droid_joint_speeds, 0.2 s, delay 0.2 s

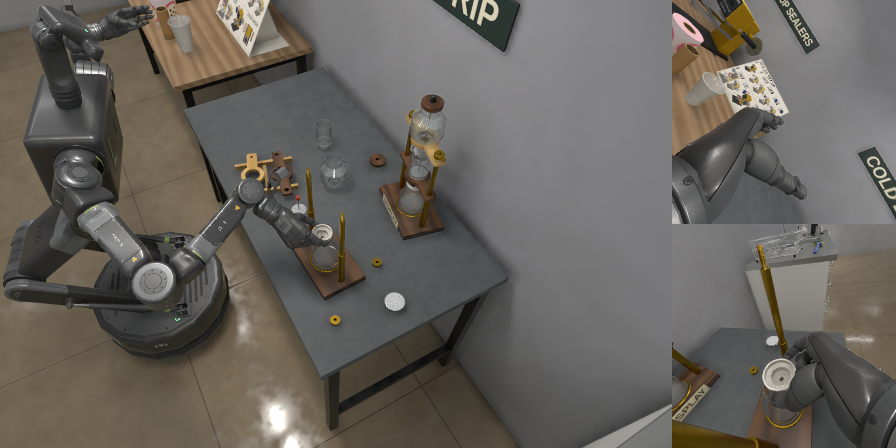R joints 70 58 -59 107 22 -86 135, 621 -374 164, 69 14 -71, 20 -98 0, 34, tips 15 13 124, 15 78 125, 6 45 62, -10 42 56, -22 42 51. L joints -7 22 110 143 91 -79 87, 199 491 368, 95 -30 12, -31 -95 7, 96, tips 15 12 123, 21 -106 124, 4 -106 125, -13 -107 122, -28 -104 102. Torso joints 180. Base. Camera 496 -1075 1138, 14 59 -79, 97 -23 0

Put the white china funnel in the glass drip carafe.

[0.00, -0.02, 0.00, -0.02, 0.00, 0.01, -0.01, 0.80, 0.000, 0.000, 0.000, 0.000, 0.000, 0.000, 0.000, 0.000, 0.000, 0.000, 0.000, 0.000, 0.000, 0.000, 0.000, 0.00, 0.00, 0.00, 0.00, 0.00, 0.00, 0.00, 0.00, 0.000, 0.000, 0.000, 0.000, 0.000, 0.000, 0.000, 0.000, 0.000, 0.000, 0.000, 0.000, 0.000, 0.000, 0.000, 0.000, 0.000, 0.000, 0.00]
